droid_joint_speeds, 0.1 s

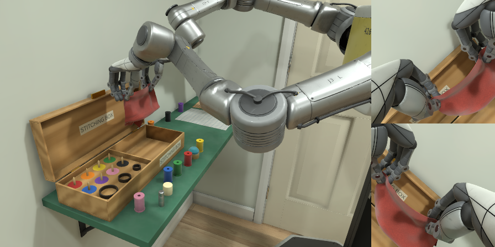R joints 102 36 -100 77 -117 56 -98, 766 -34 232, 17 -1 -99, 98 -6 17, 0, tips 18 48 133, 25 60 136, 6 58 135, -11 53 131. L joints 60 34 -42 89 46 -67 27, 803 98 237, 15 -8 -99, -87 46 -17, 0, tips 18 -48 132, 24 -63 135, 6 -59 135, -11 -58 131. Torso joints 740. Base. Camera 490 875 498, 14 -91 -39, -99 -17 3

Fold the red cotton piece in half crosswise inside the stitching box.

[0.05, 0.05, 0.05, -0.10, 0.14, 0.00, -0.20, 1.00, 0.000, 0.000, 0.000, 0.000, 0.000, 0.000, 0.000, 0.000, 0.000, 0.000, 0.000, 0.000, 0.13, -0.01, 0.03, -0.09, 0.09, -0.06, -0.05, 1.00, 0.000, 0.000, 0.000, 0.000, 0.000, 0.000, 0.000, 0.000, 0.000, 0.000, 0.000, 0.000, 0.000, 0.000, 0.000, 0.00]
